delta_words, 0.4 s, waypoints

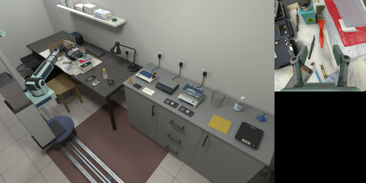R -929 1290 2111, 49 82 30, 53 0 -85, 65. Base. Camera 2153, -3 69 73, 100 4 0

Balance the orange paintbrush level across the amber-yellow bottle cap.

R left 2 down 46 away 3 tipaway 0 close 40 B500500500
